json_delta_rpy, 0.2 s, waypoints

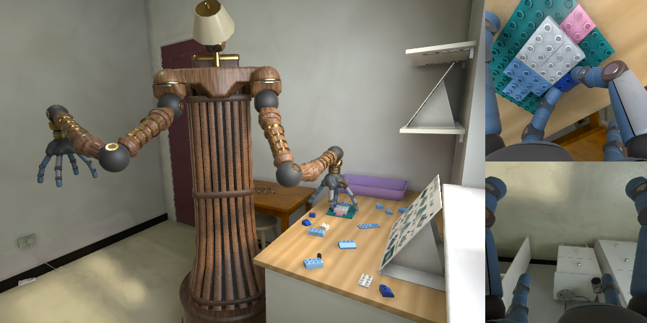R 230 -702 286, 0 0 -100, 98 17 0, 195, tips 0 -110 179, 109 0 179, 0 109 179, -109 0 179. L 147 584 30, 0 0 -100, 81 -58 0, 25, tips 0 23 178, 116 0 177, 1 -22 179, -129 0 171. Base. Camera 1487 -11 566, -98 8 -20, 9 100 -4

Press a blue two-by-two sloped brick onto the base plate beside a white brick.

{"right": {"position": {"x": 0.1, "y": 0.0, "z": 0.0}}, "left": {"position": {"x": 0.4, "y": 0.0, "z": -6.7}, "rotation": {"roll": -0.1, "pitch": 0.0, "yaw": -0.1}, "grip": 0.05, "thumb": {"thumb_x": 0.0, "thumb_y": -22.9, "thumb_z": -14.0}, "index": {"index_x": 0.1, "index_y": 0.0, "index_z": -0.1}, "middle": {"middle_x": -0.1, "middle_y": 33.3, "middle_z": -22.1}, "ring": {"ring_x": -0.2, "ring_y": 0.0, "ring_z": -0.1}}, "base": {"forward": 0.1, "left": -0.1, "turn_left": 0.0}}
